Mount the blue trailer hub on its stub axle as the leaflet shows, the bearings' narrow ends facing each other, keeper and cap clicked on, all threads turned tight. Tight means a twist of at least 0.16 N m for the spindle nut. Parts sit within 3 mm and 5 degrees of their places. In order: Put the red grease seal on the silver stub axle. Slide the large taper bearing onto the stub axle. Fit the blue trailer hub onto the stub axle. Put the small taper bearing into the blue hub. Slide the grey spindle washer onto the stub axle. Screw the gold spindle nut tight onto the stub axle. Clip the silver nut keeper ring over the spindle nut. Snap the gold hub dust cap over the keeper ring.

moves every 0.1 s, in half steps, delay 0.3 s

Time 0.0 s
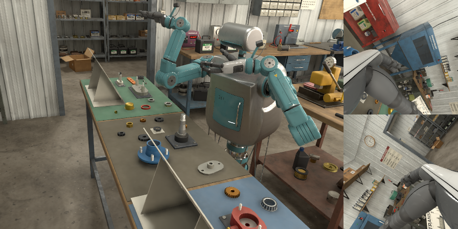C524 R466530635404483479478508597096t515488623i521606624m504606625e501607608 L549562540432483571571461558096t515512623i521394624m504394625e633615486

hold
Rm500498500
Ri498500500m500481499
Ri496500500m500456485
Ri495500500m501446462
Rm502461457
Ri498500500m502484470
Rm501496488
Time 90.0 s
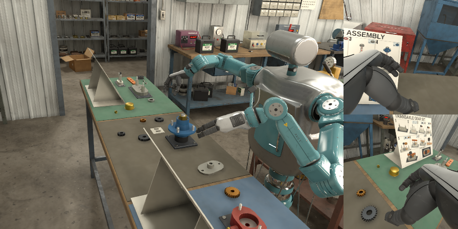C524 R506628618467587464426500568036t515512625i515582626m506543574e586596674 L541607464453564560579500562070t515496625i521410626m504410625e632628429

R487524571492536512500
R487526571494536512500
R487528569495536513500
R487530569495536515500
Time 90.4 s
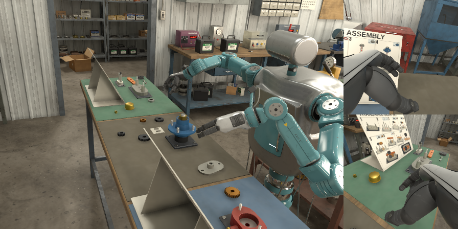C524 R503633633451582469446500584036t515512625i515582626m506543574e593594677 L541607464453564560579500562070t515496625i521410626m504410625e632628429

R487532569495536515500
R485534569497536513500
R485536569497538513500
R485538567499538515500
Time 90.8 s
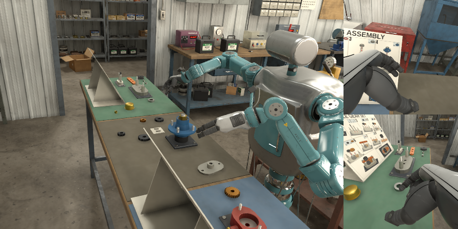C524 R500638648437575480470500595036t515512625i515582626m506543574e595593677 L541607464453564560579500562070t515496625i521410626m504410625e632628429

R486540565499536515500
R488534556501530512500
R491528541502522510500
R495516524501512506500
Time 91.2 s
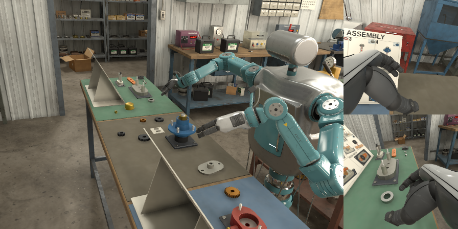C524 R496645663426568497496500600036t515512625i515582626m506543574e592595676 L541607464453564560579500562070t515496625i521410626m504410625e632628429

hold
R500500502500502500500
hold
hold
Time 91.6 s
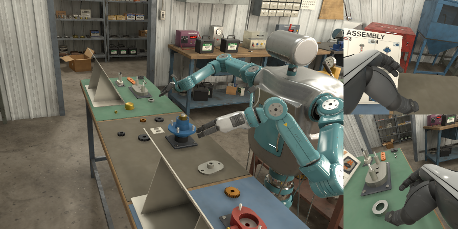C524 R494650671423563507509500600036t515512625i515582626m506543574e588598675 L541607464453564560579500562070t515496625i521410626m504410625e632628429

R482514502
R464530506
R452542507
R452542507
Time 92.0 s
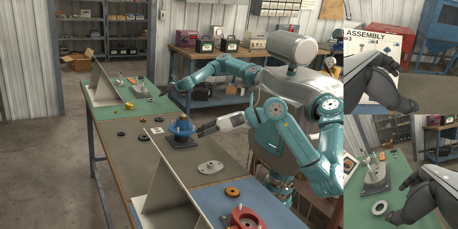C524 R494650671423563508510500600036t515512625i515582626m506543574e588598675 L541607464453564560579500562070t515496625i521410626m504410625e632628429

R458536505
R466528504e469514480
R474522502
R480514502
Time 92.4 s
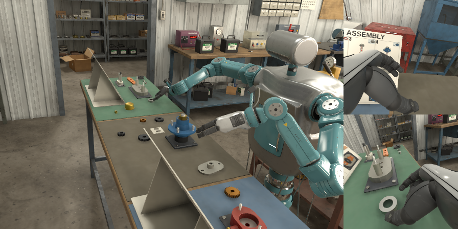C524 R484659673423563508510500600036t515512625i515582626m506543574e581602671 L541607464453564560579500562070t515496625i521410626m504410625e632628429

R490510502
hold
hold
Rt499504500i500498500
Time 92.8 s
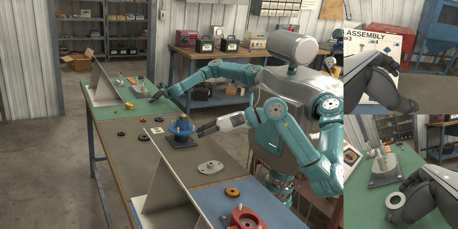C524 R479663673423563508510500600036t515512625i515582626m506543574e575605668 L541607464453564560579500562070t515496625i521410626m504410625e632628429

Rt499506500i500496500
Ri500495500
Rt499505500i500495500
Ri500495500
Rt499504500i500494500
Rt499504500i500494500
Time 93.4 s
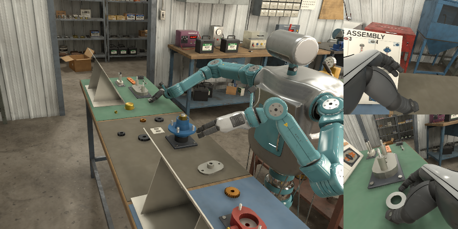C524 R479663673423563508510500600030t516516625i515579626m506543574e575605668 L541607464453564560579500562070t515496625i521410626m504410625e632628429

Rt499505500i500494500
Rt499505499i500495499
Rt500512497i501489497m500500498
Rt501517496i502484496m500500497
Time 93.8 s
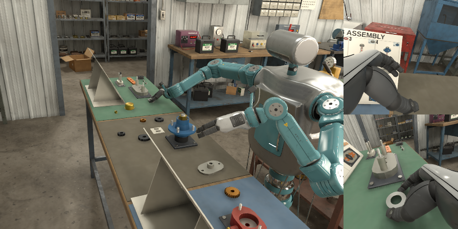C524 R479663673423563508510500600024t516519625i515573626m506543574e575605668 L541607464453564560579500562070t515496625i521410626m504410625e632628429

Rt500510498i501490498m500500497
Rt500507499i501492499m500500497
Rm500500497
Rm500500497
Rm500500497
hold
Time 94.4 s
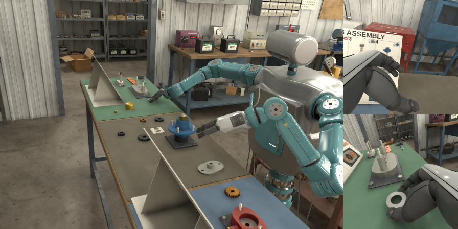C524 R479663673423563508510500600023t516520624i516572625m506543570e575605668 L541607464453564560579500562070t515496625i521410626m504410625e632628429

Rm500500497
R500492500
R500478498
R502460489500494500500t500508499i500492498m500501498
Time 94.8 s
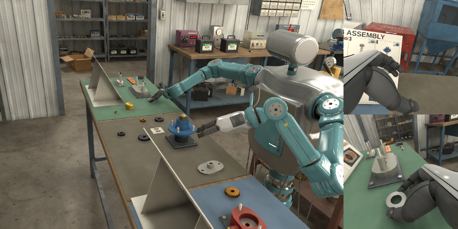C524 R479663673423563508510500600023t516520624i516572626m506543566e575605668 L541607464453564560579500562070t515496625i521410626m504410625e632628429

R508446473500486500500
R518448455500476500500
R523462439500468500500
R523476429500464500500t500509499i501491499m500501500
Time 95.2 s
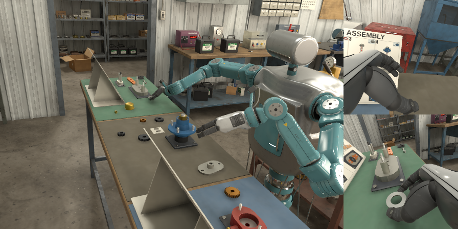C524 R479657671423563505507500600023t516519624i515572625m506544564e576604669 L541607464453564560579500562070t515496625i521410626m504410625e632628429

R524480427500462500500t500511498i501489498
R524480427500462500500t500509498i501491498
R524478427498462500500t500508499i501492499
R524480427498462500500
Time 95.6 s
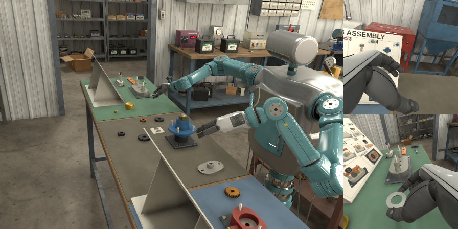C524 R484650658424563488484500599024t516519624i515572625m506545563e583600673 L541607464453564560579500562070t515496625i521410626m504410625e632628429

R524480427500462500500t501510498i502491498
R522480427500462500500t501509498
R522478427500462500500t501508499i501492499e516498507
R522478427500462500500e515500505
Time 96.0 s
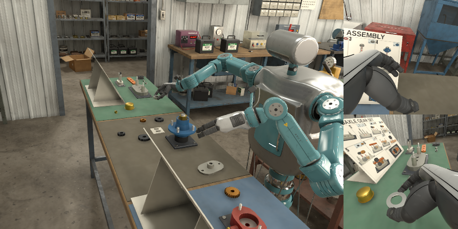C524 R490645642429563468458500591024t515519624i515572626m506545563e589597675 L541607464453564560579500562070t515496625i521410626m504410625e632628429

R522478425498462500500
R522478425498462500500i501492498
R522478425500462500500
R522480425500462500500
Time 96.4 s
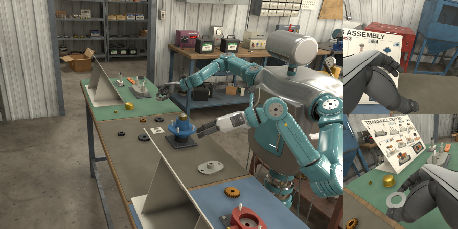C524 R495641626441563450435499576024t516519624i515572626m506545563e592596677 L541607464453564560579500562070t515496625i521410626m504410625e632628429

R521480423500462498500
R522478425500462498500
R522478425500462500500
R520480424498462500500
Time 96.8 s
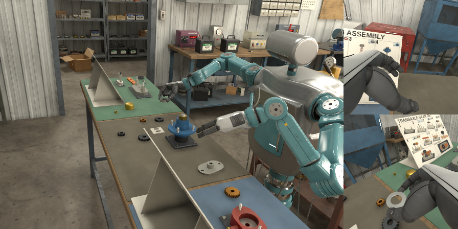C524 R500637609456563436417499556024t516519624i515572625m506545563e593595677 L541607464453564560579500562070t515496625i521410626m504410625e632628429

R519480422498462500500
R520478424500462500500
R521478423500462500500
R521478421500462500500
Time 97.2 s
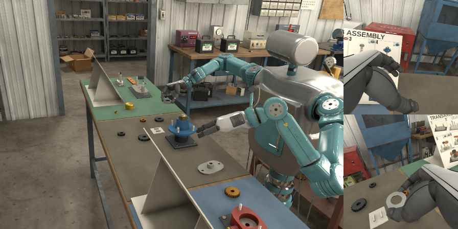C524 R505632593475563427405500532024t516519624i515572625m506545563e589596675 L541607464453564560579500562070t515496625i521410626m504410625e632628429

R519478422500462500500
R519480422500462500500
R519478422500464500500e447508465
R518480428500466500500
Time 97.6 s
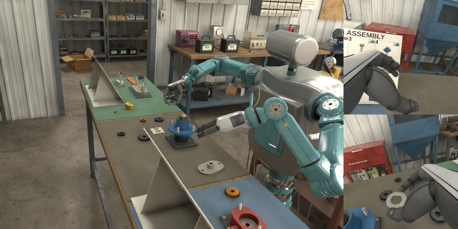C524 R510628577496563423400500505024t516519624i515572625m506545563e582598672 L541607464453564560579500562070t515496625i521410626m504410625e632628429

R516484443500472500500
R510492463500482500500
R504494483
R501498496498498500500
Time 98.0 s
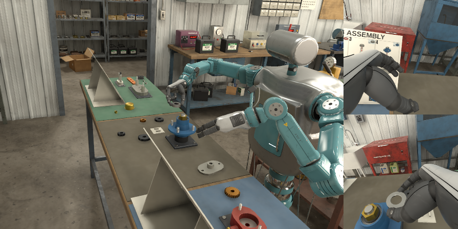C524 R515623561516564424402500480024t516519624i515572625m506545563e571601665 L541607464453564560579500562070t515496625i521410626m504410625e632628429

hold
hold
hold
hold
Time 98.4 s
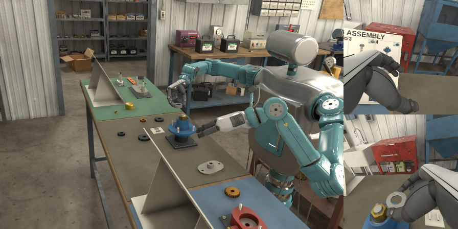C524 R516623558520563425403500474024t516519624i515572625m506545563e568601662 L541607464453564560579500562070t515496625i521410626m504410625e632628429

R510500481502500500500
R522500462
R528500451504500499500
R528502453
R519510465502500498500
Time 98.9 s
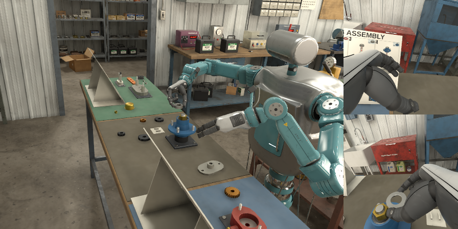C524 R518623555520563425403500474024t516519624i515572625m506545563e567602662 L541607464453564560579500562070t515496625i521410626m504410625e632628429

R510518481
R505522493
R502520498
R500518500
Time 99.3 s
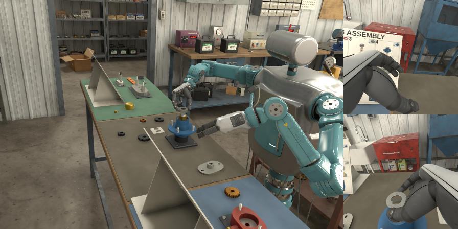C524 R522624547521565426403502474024t516519624i515572625m506545563e562603657 L541607464453564560579500562070t515496625i521410626m504410625e632628429

R500516500
R500516502
R500516502
R500510500
